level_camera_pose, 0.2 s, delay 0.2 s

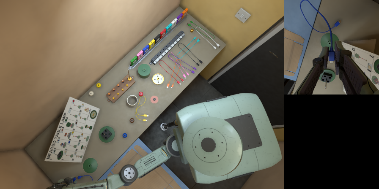R -398 1179 -262, 0 100 0, -93 0 36, 12. Base. Camera 1440, 1 97 23, 100 -1 0
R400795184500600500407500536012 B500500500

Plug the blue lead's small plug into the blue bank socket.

R400795184500600500407500536007
